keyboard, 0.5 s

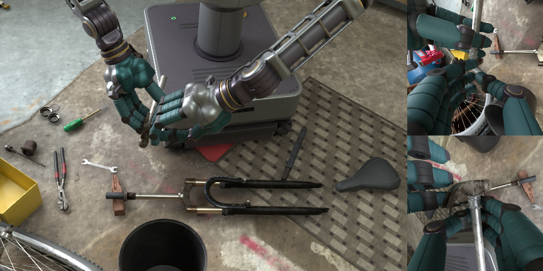R -83 1048 929, 44 85 -30, -85 50 15, 0, tips 0 -13 229, 37 2 233, 0 9 235, -37 -2 231. L -53 984 840, -70 71 7, 70 71 -7, 0, tips 0 15 232, 37 -7 234, 0 -11 235, -37 -8 234. Camera 1402, 5 76 65, 100 -7 0

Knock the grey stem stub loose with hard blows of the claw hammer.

R> thumb 0 -10 4 index 0 6 2 middle 0 5 3 ring 0 5 3 L> a5
